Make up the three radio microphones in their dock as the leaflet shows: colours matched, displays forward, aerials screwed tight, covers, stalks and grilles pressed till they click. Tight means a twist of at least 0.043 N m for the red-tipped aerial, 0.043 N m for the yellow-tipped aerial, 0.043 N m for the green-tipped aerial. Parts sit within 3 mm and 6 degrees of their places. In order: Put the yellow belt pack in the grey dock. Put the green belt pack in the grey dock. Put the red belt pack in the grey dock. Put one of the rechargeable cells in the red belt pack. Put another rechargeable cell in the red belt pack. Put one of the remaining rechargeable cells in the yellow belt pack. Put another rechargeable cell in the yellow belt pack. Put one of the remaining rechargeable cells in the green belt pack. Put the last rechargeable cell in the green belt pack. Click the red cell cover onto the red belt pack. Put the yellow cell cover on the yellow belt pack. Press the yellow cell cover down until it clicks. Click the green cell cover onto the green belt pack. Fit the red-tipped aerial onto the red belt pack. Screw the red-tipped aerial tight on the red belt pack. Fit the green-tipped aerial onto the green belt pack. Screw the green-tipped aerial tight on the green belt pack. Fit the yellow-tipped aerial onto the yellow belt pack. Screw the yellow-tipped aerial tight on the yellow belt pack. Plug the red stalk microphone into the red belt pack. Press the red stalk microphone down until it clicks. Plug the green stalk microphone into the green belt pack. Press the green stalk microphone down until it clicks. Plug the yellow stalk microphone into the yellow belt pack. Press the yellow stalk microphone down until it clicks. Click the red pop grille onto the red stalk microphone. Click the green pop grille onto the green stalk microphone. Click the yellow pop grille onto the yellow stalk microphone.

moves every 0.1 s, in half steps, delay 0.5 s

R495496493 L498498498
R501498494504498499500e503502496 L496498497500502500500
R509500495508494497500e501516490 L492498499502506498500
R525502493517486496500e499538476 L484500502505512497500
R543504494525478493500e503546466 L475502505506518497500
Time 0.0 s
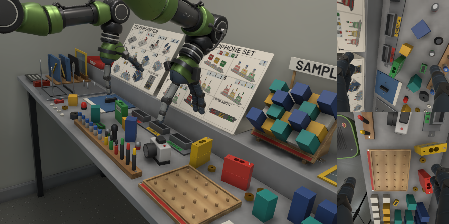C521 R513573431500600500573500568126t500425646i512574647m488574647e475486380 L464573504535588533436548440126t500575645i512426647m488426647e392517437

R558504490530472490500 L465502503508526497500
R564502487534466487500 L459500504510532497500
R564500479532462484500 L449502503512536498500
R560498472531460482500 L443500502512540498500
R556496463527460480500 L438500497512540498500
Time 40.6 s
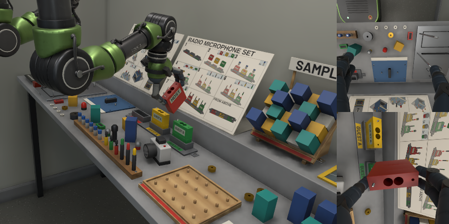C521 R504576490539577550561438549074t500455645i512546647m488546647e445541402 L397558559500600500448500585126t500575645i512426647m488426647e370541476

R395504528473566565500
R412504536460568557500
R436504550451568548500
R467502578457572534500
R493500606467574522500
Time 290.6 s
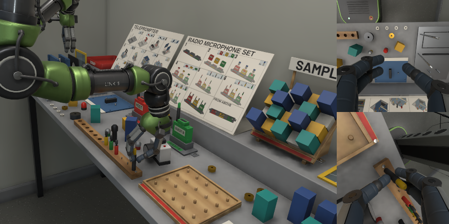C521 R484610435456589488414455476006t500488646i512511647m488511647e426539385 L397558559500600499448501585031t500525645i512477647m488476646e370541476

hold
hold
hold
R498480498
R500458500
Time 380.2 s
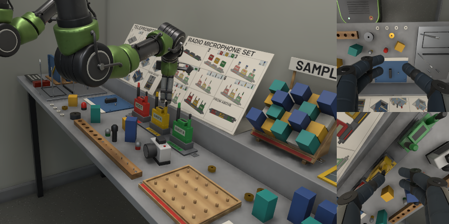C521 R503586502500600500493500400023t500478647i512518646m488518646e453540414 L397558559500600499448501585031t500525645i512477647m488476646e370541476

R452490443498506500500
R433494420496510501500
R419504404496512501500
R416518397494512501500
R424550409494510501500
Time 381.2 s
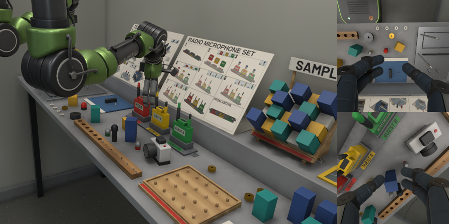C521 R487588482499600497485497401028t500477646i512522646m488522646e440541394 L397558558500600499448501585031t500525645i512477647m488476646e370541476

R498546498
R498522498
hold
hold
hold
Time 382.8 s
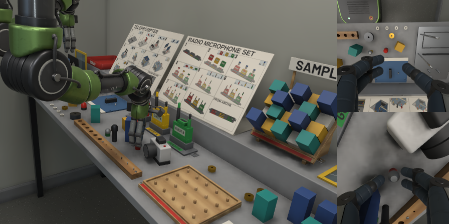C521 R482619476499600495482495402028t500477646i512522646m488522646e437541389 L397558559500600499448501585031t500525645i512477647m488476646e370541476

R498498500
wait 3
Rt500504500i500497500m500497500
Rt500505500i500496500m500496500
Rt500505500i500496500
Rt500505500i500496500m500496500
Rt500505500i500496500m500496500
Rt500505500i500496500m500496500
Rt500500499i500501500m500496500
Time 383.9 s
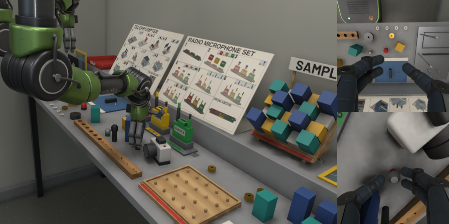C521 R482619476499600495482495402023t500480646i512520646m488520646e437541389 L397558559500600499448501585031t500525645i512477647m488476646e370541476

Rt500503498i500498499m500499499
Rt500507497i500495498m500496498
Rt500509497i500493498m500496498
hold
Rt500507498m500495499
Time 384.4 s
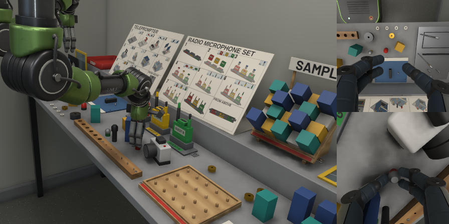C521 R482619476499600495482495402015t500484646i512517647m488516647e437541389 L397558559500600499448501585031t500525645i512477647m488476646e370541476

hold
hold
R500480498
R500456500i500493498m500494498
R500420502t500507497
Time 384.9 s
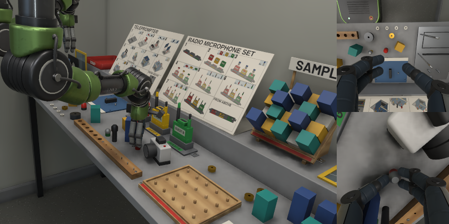C521 R482619476499600495482495402013t500486645i512517646m488516646e437541389 L397558559500600499448501585031t500525645i512477647m488476646e370541476

R499394510500498500500t500508497
R500380530
R500380557500494502500t500509497i500492497m500493497
R502400589500492502500t500509496i500491497m500492497
R502422615500490500500
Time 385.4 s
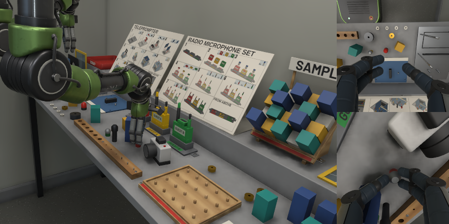C521 R482613476499600495482495402013t500486645i512517646m488515646e436541388 L397558559500600499448501585031t500525645i512477647m488476646e370541476

R504442632500490500500
R503454638500490500500
R503460640500490500500
R502464642500488500500
R503468638502488500500
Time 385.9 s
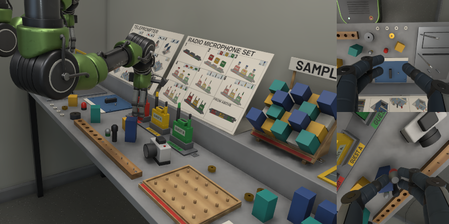C521 R482592489499600495486495401013t500486645i512516646m488515646e442541397 L397558558500600499448500585031t500525645i512477647m488476646e370541476

R502472632502490500500
R501484607502492500500
R501496577502494500500
R500504542
hold
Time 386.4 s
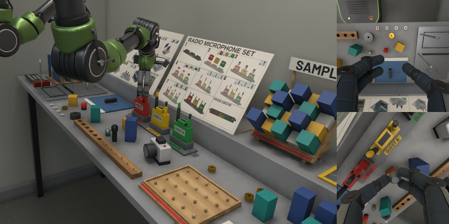C521 R483584515500600494493494400013t500486645i512516646m488515646e450539418 L397559559500600499448501585031t500525645i512477647m488476646e370541476

hold
R500498498
hold
hold
hold
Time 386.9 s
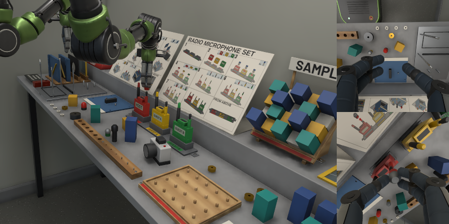C521 R483583534500600495498495400013t500486645i512516646m488515646e455532437 L397559559500600499448501585031t500525645i512477647m488476646e370541476

R500502502494500499500
R499504504490500501500
R499504504
R500504500
R500502498498500500500
hold
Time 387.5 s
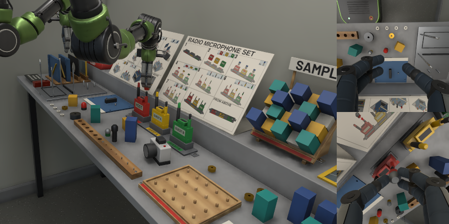C521 R483583534500600495498495400013t500486645i512516646m488515646e455532438 L397559559500600499448501585031t500525645i512477647m488476646e370541476

hold
hold
hold
hold
R501498496t500508497
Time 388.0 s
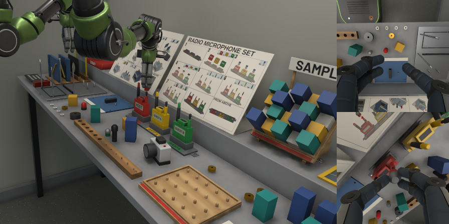C521 R483584535499600491498491400013t500486645i512516646m488515646e456530441 L397559559500600499448501585031t500525645i512477647m488476646e370541476

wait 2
R499500496
R499502496
R499504496
R500504498
R500506498
R500504498
R498506498
R499508496
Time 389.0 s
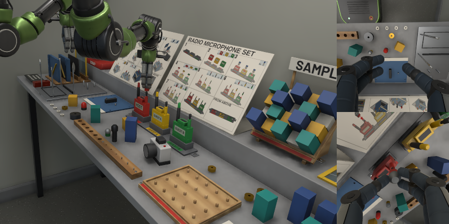C521 R483584535500600490498490400013t500486645i512516646m488515646e456530440 L397559559500600499448501585031t500525645i512477647m488476646e370541476

R499510496
R501510496
hold
hold
hold
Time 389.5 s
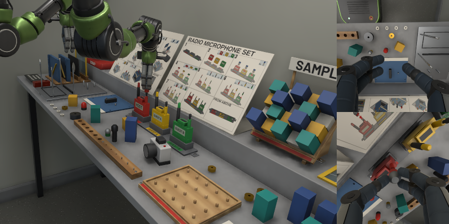C521 R483586535500600490498490400013t500486645i512516646m488515646e456530440 L397559559500600499448501585031t500525645i512477647m488476646e370541476

Rt500508498i500490496m500492497
R498498498
hold
Rt500511496m500492497
R500502498t500514494i500488496m500490496
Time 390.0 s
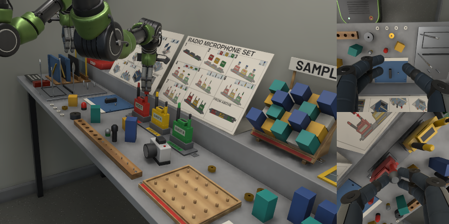C521 R483587535500600490498490401013t500486645i512516646m488515646e456530440 L397559559500600499448501585031t500525645i512477647m488476646e370541476

R500504498m500489496
R501508496t500514494i500487495
R499512496
R499516496
R499518496
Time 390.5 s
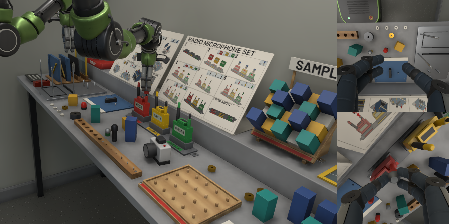C521 R483587535500600490498490400013t500485646i512515646m488514646e456530440 L397559559500600499448501585031t500525645i512477647m488476646e370541476

R499520496
R499522496
R499522494
R499520494t500515494i500488497m500490497
R499516494
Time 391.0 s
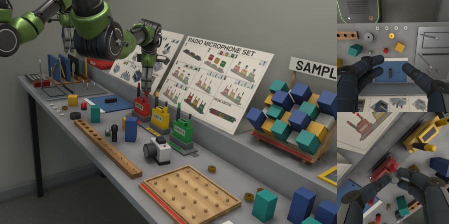C521 R483588535500600491498491400011t500487645i512516646m488514646e456530441 L397558558500600499448501585031t500525645i512477647m488476646e370541476

R499512494
hold
hold
hold
hold
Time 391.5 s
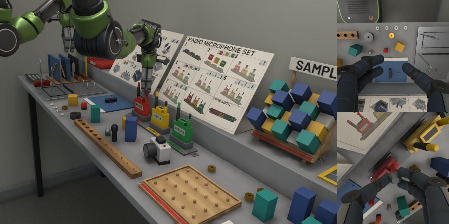C521 R483589535500600491498491400011t500488644i512517646m488515646e456530441 L397558558500600499448501585031t500525645i512477647m488476646e370541476

R499506494t500507497i500493498m500494498
R499498496500498500500t500499500i500499500m500499500
R497482494500496500500t500498500i500501500m500501500
R491466489500488500500t500498500i500503500m500503500
R476460470502468500500t500497500i500504500m500504500
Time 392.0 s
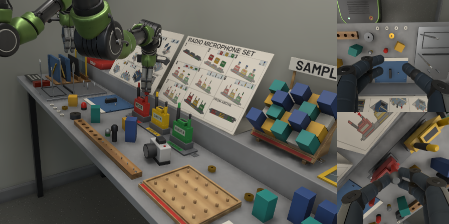C521 R483589535500600491498491400011t500488644i512517646m488515646e456530441 L397558559500600499448501585031t500525645i512477647m488476646e370541476

R460466452502446500500t500493500i500505500m500506500
R446488436502428500500t500492501i500502500
R443504431502420500500i500501500
R441518429502416502500t500496501
R441526429502416502500
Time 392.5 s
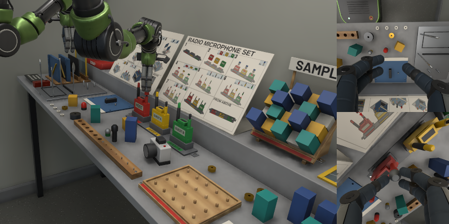C521 R482585534501600491504491401017t500485644i512520647m488518646e456531439 L397559559500600499448501585031t500525645i512477647m488476646e370541476

R441530431501416504500
R441532429501416504500
R441532429501416504500
R439534429500416502500
R439540429500416502500
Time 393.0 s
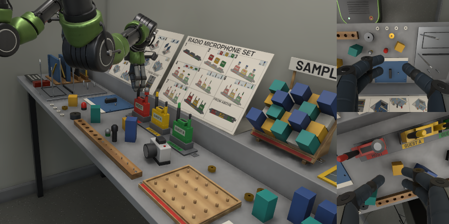C521 R471585521505600494556492417029t500477645i512523647m488523646e452536428 L397558559500600499448501585031t500525645i512477647m488476646e370541476

R441552429500416502500
R446572436499422504500
R453590445499434504500
R467588461500456502500
R483574477500476502500
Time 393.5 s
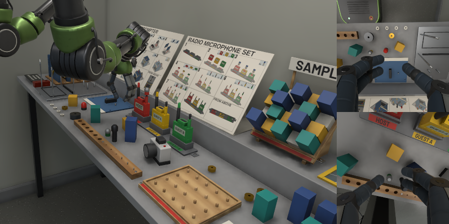C521 R459592507506600498593493464030t500476645i512523647m488523646e448539418 L397558559500600499448501585031t500525645i512477647m488476646e370541476

R493546489
hold
hold
hold
hold
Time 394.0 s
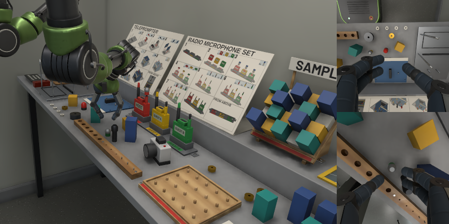C521 R451608497505600500600495505030t500476645i512523647m488523646e446540414 L397558559500600499448501585031t500525645i512477647m488476646e370541476

R500514500t500501500i500499500
R500530500m500499500
R500542500
R500544498
R500532498
hold
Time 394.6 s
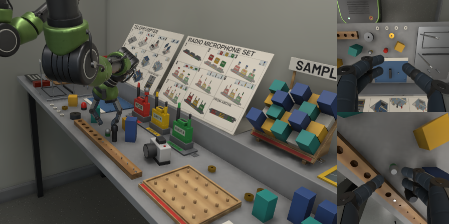C521 R450611496504600500600495506030t500476645i512523647m488523646e446540414 L397558559500600499448501585031t500525645i512477647m488476646e370541476

hold
hold
hold
Rt500505500i500495500m500496500
hold
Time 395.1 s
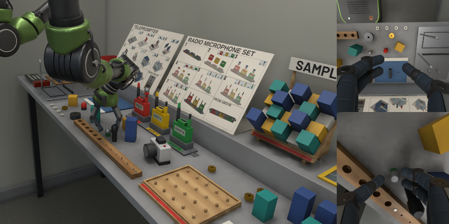C521 R451619497504600500600496506028t500477645i512522647m488522646e446539417 L397559559500600499448501585031t500525645i512477647m488476646e370541476

Rt500505500i500495500m500496500
Rt500505500i500495500m500496500
Rt500505500i500495500m500496500
Rt500502500i500495500m500496500
Rt500502499i500498499m500499500
Rt500507497i500495498m500496498
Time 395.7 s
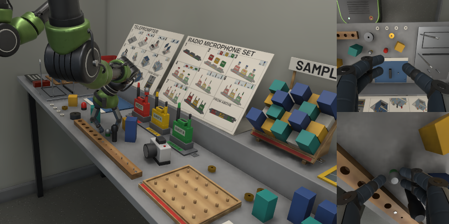C521 R451619497504600500600495506020t500481645i512518647m488519646e446539417 L397559559500600499448501585031t500525645i512477647m488476646e370541476

Rt500511495i500493496m500493497
Ri500492497
Rt500510496i500492497m500492497
hold
hold
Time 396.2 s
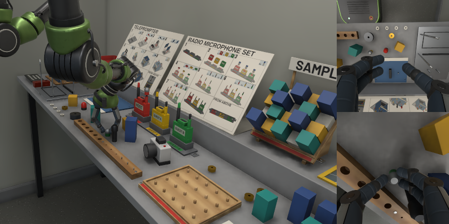C521 R451619497505600500600495506015t500484646i512515647m488516647e446539416 L397558559500600499448501585031t500525645i512477647m488476646e370541476

R498480498
R500458498
R503422496500502500500
R511394495500506500500
R532380490500522500500
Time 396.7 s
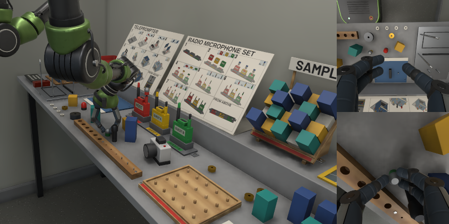C521 R451619497504600500600495506013t500486645i512515646m488516646e446539416 L397558559500600499448501585031t500525645i512477647m488476646e370541476

R559382484500540500500
R588404476498558500500
R609430473498572500500
R621452471500580500500
R626466469500584500500
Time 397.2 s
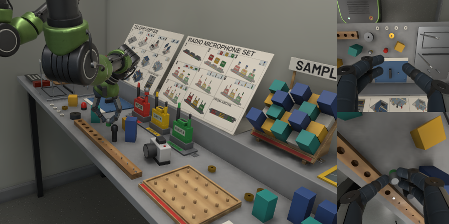C521 R452604496505600501600495502013t500486645i512515646m488516646e446540413 L397559559500600499448501585031t500525645i512477647m488476646e370541476

R626472469500584498500
R626476469498584498500
R626476469498584498500
R626476469500586498500
R626476469500586498500
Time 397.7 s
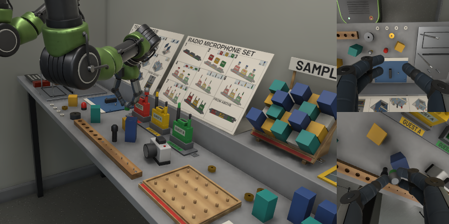C521 R474589492503600498589496455013t500486645i512515646m488516646e448541409 L397559559500600499448501585031t500525645i512477647m488476646e370541476

R626476469500584498500
R625478471500582498500
R619484472500578498500
R596496477500564498500
R569504483498548498500
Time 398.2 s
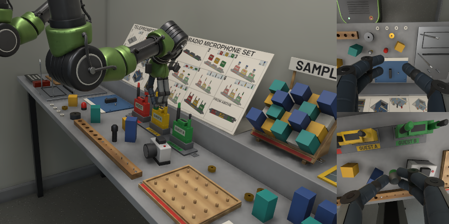C521 R500584486501600496548496412013t500486645i512515646m488516646e451540408 L397558559500600499448501585031t500525645i512477647m488476646e370541476

R538508489498528498500
hold
R505500497
hold
hold
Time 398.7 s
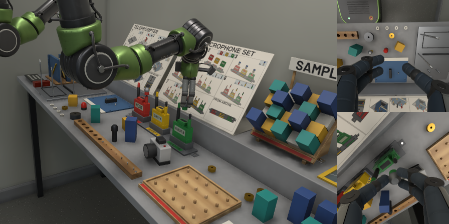C521 R522582481499600495499495400013t500486645i512515646m488516646e457539411 L397558559500600499448501585031t500525645i512477647m488476646e370541476

R500502498
R501506496
R501510496
hold
R498506498
R498506498
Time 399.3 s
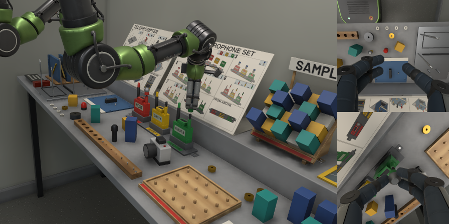C521 R525583481500600495493495400013t500486645i512515646m488516646e458539411 L397558559500600499448501585031t500525645i512477647m488476646e370541476

R498506500
R498506500
R498506500t500508497i500491497m500491497
R498510498
R498510498
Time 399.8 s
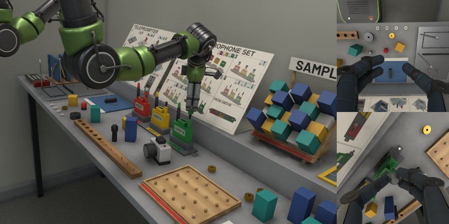C521 R525585480500600495493495400013t500486645i512515646m488516646e458539411 L397558559500600499448501585031t500525645i512477647m488476646e370541476

R498508498
R500504498
R500502498
hold
hold
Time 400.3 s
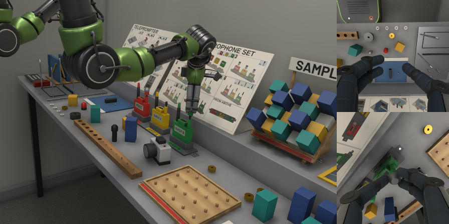C521 R525586480500600495493495400013t500485645i512514646m488515646e458539411 L397558559500600499448501585031t500525645i512477647m488476646e370541476

R498502498t500511496i500491496m500490496
R498504498t500514495i500489496m500488496
R498508498i500488495m500488495
R498510500
R498514498
